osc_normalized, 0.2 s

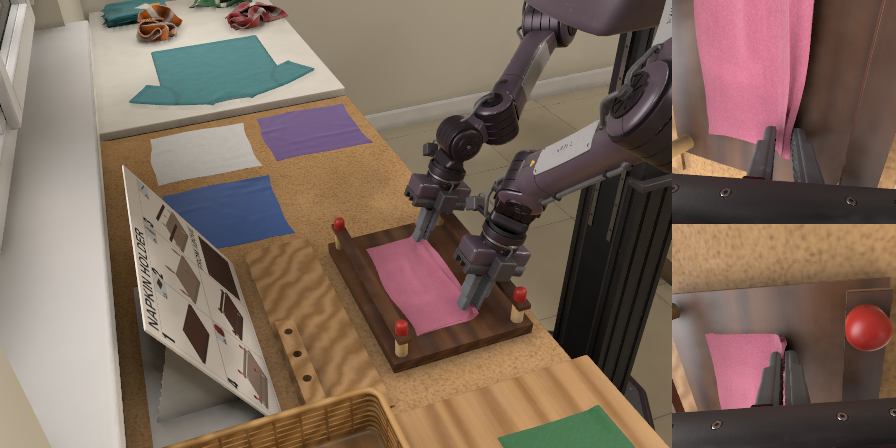R 322 -56 45, 34 0 -94, -94 2 -34, 2. L 326 147 44, 34 -2 -94, -94 2 -34, 15. Base. Camera 777 872 814, -24 -78 -58, -94 33 -5

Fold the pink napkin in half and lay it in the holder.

[0.000, 0.000, 0.000, 0.000, 0.000, 0.000, 0.68, 0.000, 0.000, 0.000, 0.000, 0.000, 0.000, 0.72, 0.000, 0.000, 0.000]
